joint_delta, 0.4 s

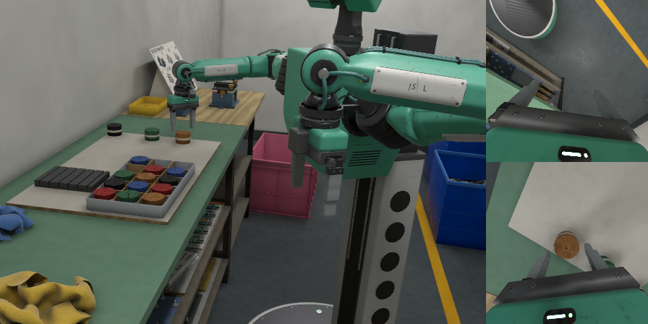R joints 102 108 -106 110 -95 87 -106, 337 -638 74, 0 0 -100, 95 32 0, 70. L joints 31 108 -15 126 112 -94 30, 356 466 268, 0 0 -100, 0 100 0, 110. Torso joints 572. Base. Camera 726 1153 594, -32 -89 -34, -95 32 5

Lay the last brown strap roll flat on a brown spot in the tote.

R488497483496494471500500 B500500500
